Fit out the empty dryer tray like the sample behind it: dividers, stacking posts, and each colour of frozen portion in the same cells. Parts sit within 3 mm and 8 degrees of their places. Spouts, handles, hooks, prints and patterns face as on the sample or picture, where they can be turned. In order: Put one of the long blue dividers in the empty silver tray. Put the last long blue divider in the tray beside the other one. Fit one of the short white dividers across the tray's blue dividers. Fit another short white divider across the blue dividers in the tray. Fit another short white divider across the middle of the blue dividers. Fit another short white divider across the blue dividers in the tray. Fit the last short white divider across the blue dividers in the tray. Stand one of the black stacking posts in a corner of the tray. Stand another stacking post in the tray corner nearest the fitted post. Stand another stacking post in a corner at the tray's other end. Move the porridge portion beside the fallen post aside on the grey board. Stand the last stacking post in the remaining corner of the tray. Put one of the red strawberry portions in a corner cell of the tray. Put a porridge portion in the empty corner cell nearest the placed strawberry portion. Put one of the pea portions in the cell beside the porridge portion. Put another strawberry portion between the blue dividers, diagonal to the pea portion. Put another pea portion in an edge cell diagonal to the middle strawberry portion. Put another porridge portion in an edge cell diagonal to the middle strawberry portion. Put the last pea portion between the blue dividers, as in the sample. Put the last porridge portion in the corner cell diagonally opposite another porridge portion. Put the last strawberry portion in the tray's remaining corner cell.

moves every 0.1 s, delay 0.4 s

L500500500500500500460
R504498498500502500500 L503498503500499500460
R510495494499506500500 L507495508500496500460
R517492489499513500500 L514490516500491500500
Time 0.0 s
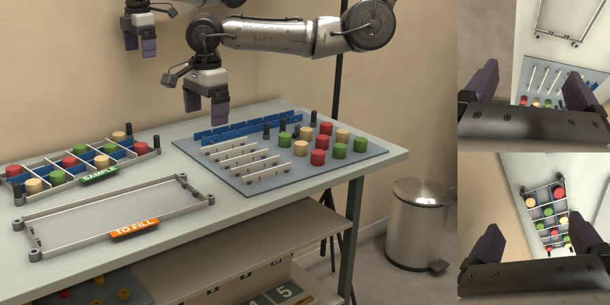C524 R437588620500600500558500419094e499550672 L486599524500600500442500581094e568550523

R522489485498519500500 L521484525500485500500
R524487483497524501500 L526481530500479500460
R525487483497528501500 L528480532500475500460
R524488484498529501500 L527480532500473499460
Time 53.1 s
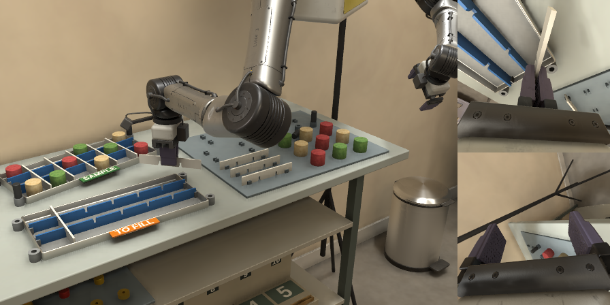C524 R638619625493569572523571433094e657557667 L459639547500600500526500597003e509582483

L458504455500522500500
L461509458500518501500
L470513467500513501500
L482516480500507500500
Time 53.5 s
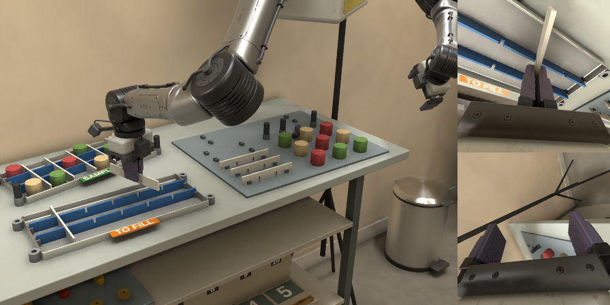C524 R638619625493569572523571433094e657557667 L438640524500600500567500574003e494563473

L493514492
L498507499
hold
hold
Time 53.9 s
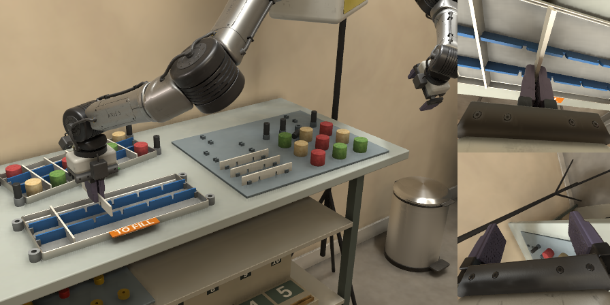C524 R638619625493569572523571433094e657557667 L423643509500600500582500557003e489562474

hold
hold
L501501500
L500503500
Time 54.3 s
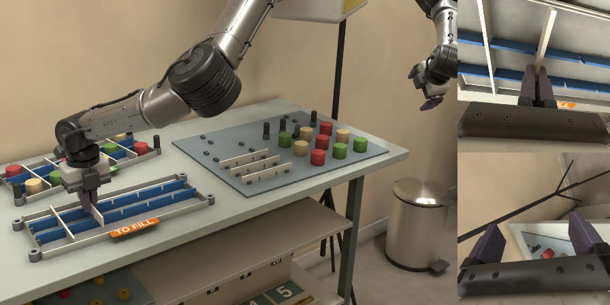C524 R638619625493569572523571433094e657557667 L421646507500600500583500556003e488564476

L500504500500501500500
L500505500
L500506499
L500506500
L500505500
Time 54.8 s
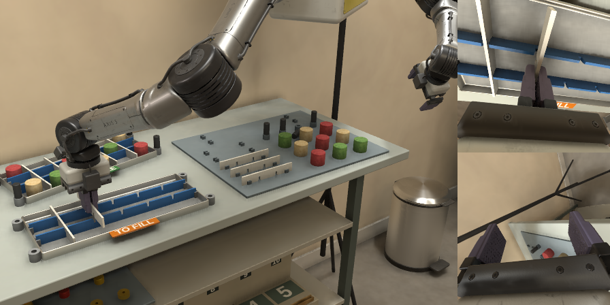C524 R638619625493569572523571433094e657557667 L421647507500600500583500555003e488565477

L500505500
L500505500
L500506501
L500506500
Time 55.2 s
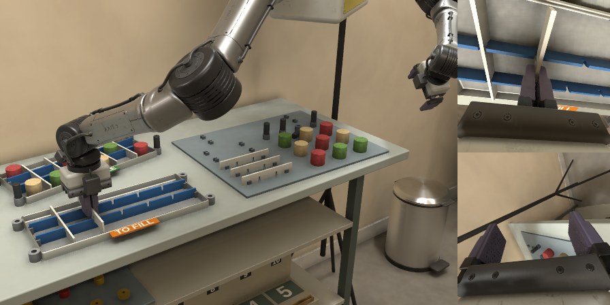C524 R638619625493569572523571433094e657557667 L421649507500600500584500555003e488566478

L500505500
L500505500
hold
L500501500
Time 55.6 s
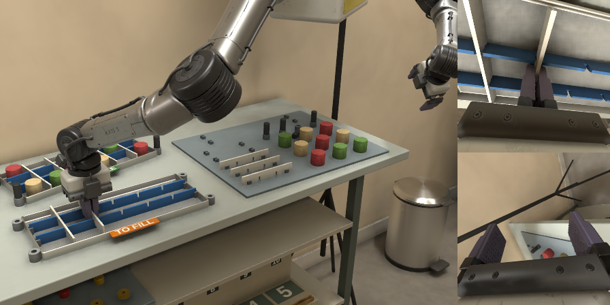C524 R638619625493569572523571433094e657557667 L421652507500600500584500555003e488568479

hold
hold
L500500500
hold
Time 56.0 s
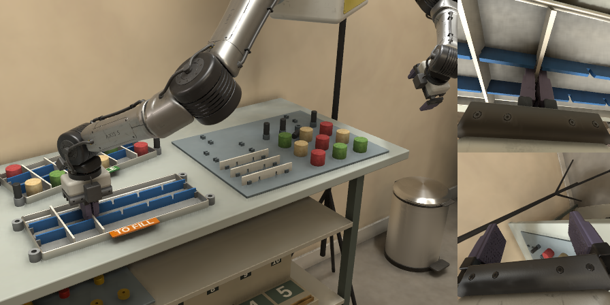C524 R638619625493569572523571433094e657557667 L421654507500600500584500555003e488569480

hold
hold
L500500500500500500523
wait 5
L500497500
L500489500
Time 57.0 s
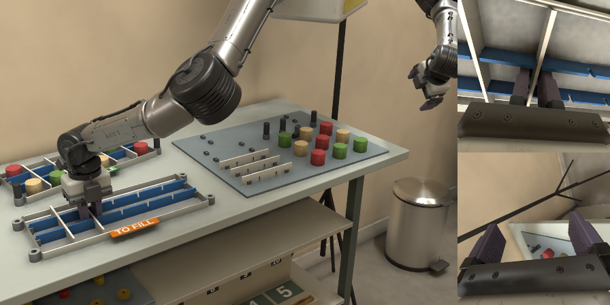C524 R638619625493569572523571433094e657557667 L421654507500600500584500555025e488569480

L504481503500499501500
L513477511500496500500
L525479521500491500500
L537487531500486500500
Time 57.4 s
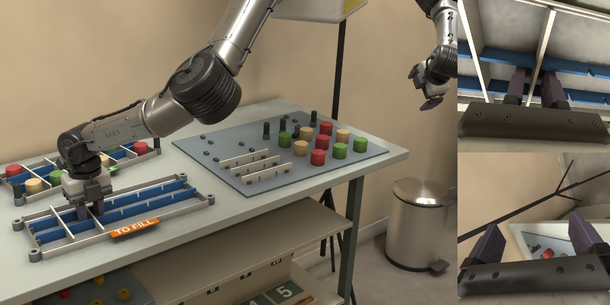C524 R638619625493569572523571433094e657557667 L421653507500600500584500555026e488569480

L545495538500481500500
L547499540500477499500
L546500540501475499500
L546500540501473500500e531528511
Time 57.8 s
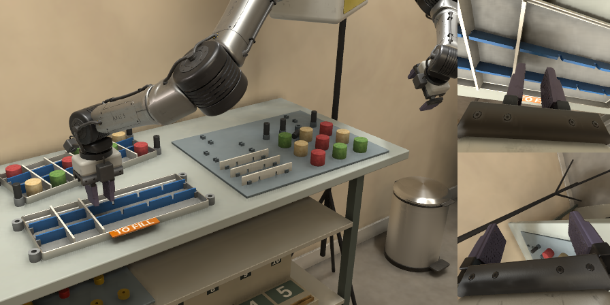C524 R638619625493569572523571433094e657557667 L429643513499600500578501563026e491563474

L545501539500472500500e535532515
L545501538500472500500
L543500538500472500500
L543500537500471499500
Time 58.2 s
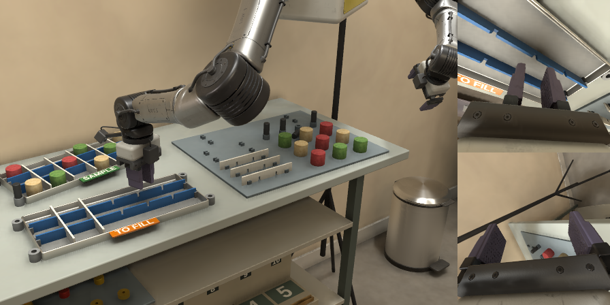C524 R638619625493569572523571434094e657557667 L449643530500600500552500585026e500567474

L544501538500472499500
L546501539500472500500
L546500540500473500500
L546500540500475500500
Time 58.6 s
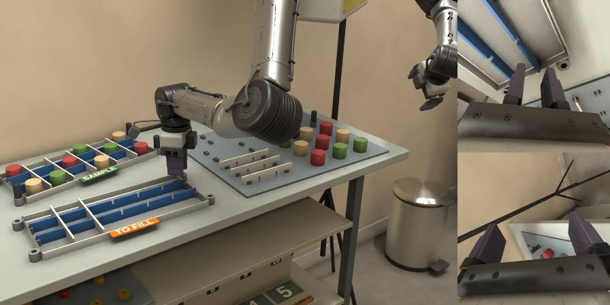C524 R638619625493569572523571433094e657557667 L469643547499600500512500599026e516581481

L545501539500478500500
L543501536500482500500
L536501531501486500500
L525502522501492500500
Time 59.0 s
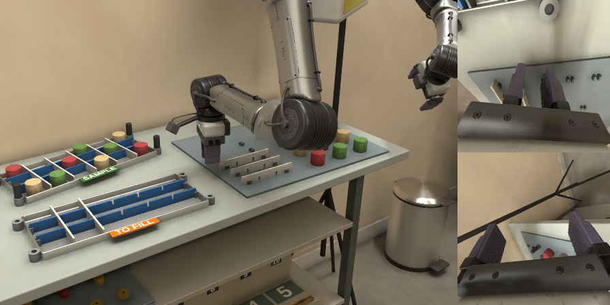C524 R638619625493569572523571434094e657557667 L489643564500600500470500596026e536593496

L515503513500496500500
L507502505
hold
hold
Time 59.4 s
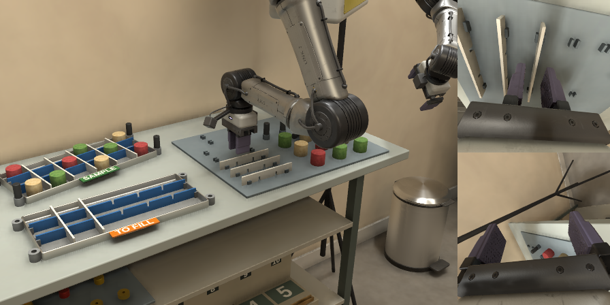C524 R638619626494569572523571434094e657557667 L507643579500600500447500585026e557597514

L499500500
hold
L500501500500500500488
L500507500
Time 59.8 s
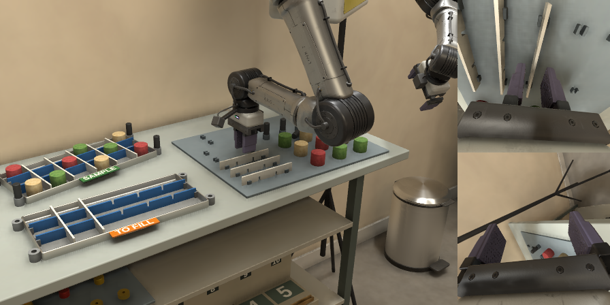C524 R638619625493569572523571433094e657557667 L509644581500600500445500584026e558597515

L499515500
L499519500e495502498
L500519500
L500513499
hold
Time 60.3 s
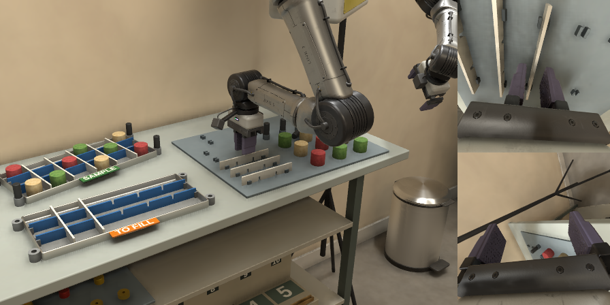C524 R638619625493569572523571433094e657557667 L509646581500600500446500584019e558597515

hold
hold
L500500500500500500486
hold
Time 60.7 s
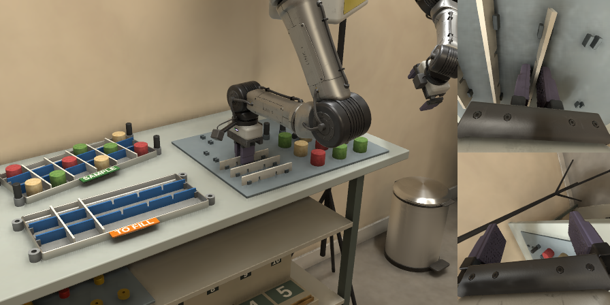C524 R638619625493569572523571433094e658557667 L509653581500600500446500584014e557597515

hold
hold
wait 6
L500499500
L500494500
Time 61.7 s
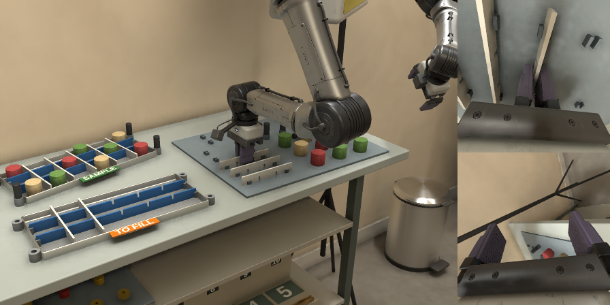C524 R638619625493569572523571433094e657557667 L509653581500600500446500584004e557597515

L500486500
L495477496500502500500
L488471489500505500500
L475477477500511500500
L463489467500517500500e460496466
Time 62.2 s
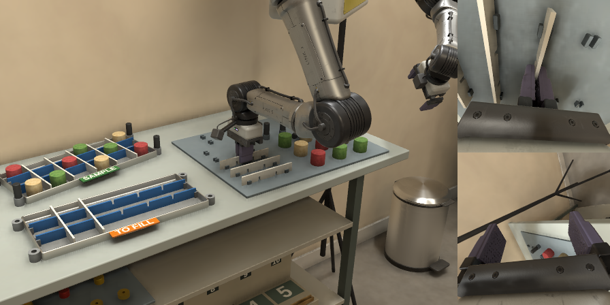C524 R638619625493569572523571433094e657557667 L509652581500600500446500584003e557597515

L456496462500522500500e451491459
L456498462500525500500e450485458
L459500464499527500500
L462500466499527500500
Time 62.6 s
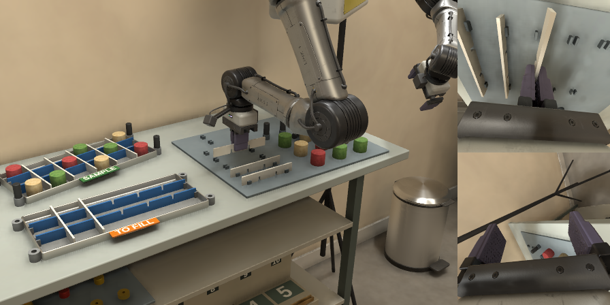C524 R638619626493569572523571434094e658557667 L503641576500600500453499588003e552597510

L463500467500527500500
L465500468500527500500
L465500468500527500500
L464500468500527500500
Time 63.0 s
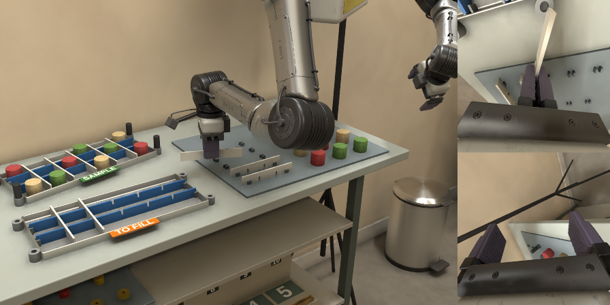C524 R638619625493569572523571433094e657557667 L485640560500600500488500599003e531591492

L463500467500527500500
L462500466500527500500
L460500465500526500500
L458502463500526501500
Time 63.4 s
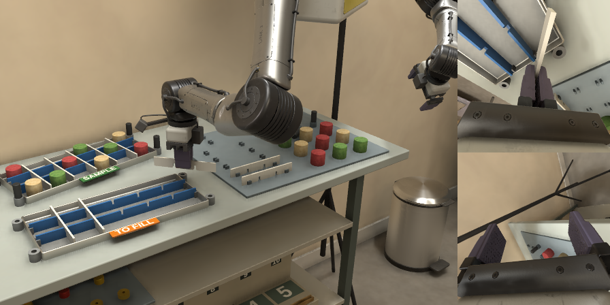C524 R638619625493569572523571433094e657557667 L467640544500600500534500594003e510575477

L459505464500522501500
L464509467500518500500
L474512477500512500500
L486513487
